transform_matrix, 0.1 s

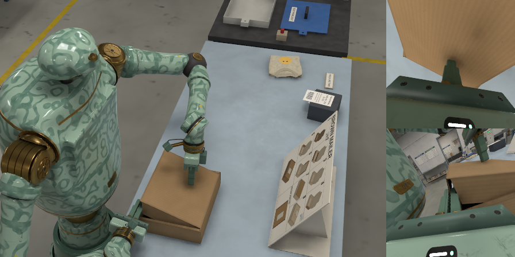R 254 -27 102, -4 100 0, 98 4 -21, 3. L 383 110 114, 2 -26 -97, -22 94 -25, 0. Base. Camera 775 -978 1366, -25 71 -66, 95 32 -1
right matrix: 0.212 0.976 -0.042 0.254 0.012 0.040 0.999 -0.027 0.977 -0.213 -0.003 0.102; gripper: 0.003
left matrix: -0.976 -0.215 0.016 0.383 -0.212 0.943 -0.257 0.110 0.040 -0.254 -0.966 0.114; gripper: 0.000
base: 0.000 0.000 0.000

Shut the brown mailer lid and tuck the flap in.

right matrix: 0.178 0.983 -0.042 0.255 0.002 0.042 0.999 -0.026 0.984 -0.178 0.006 0.100; gripper: 0.000
left matrix: -0.976 -0.216 0.013 0.381 -0.212 0.942 -0.259 0.109 0.044 -0.256 -0.966 0.112
